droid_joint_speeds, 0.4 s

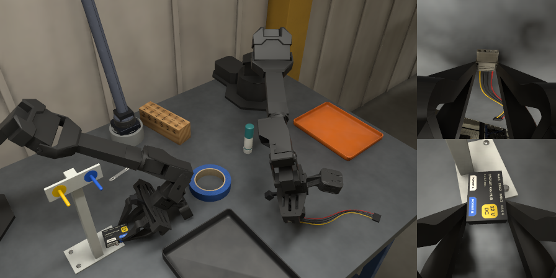R joints 57 49 68 -16 110 -19, 315 -174 16, -16 -74 -65, -98 22 0, 39. L joints 38 47 58 -18 76 85, 531 178 20, 18 23 -96, -68 73 4, 22. Camera 866 -344 777, -60 45 -66, 60 80 0

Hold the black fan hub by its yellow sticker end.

[0.00, 0.00, 0.00, 0.00, 0.00, 0.00, 0.56, 0.20, -0.23, 0.48, -0.03, -0.12, 0.61, 0.82]
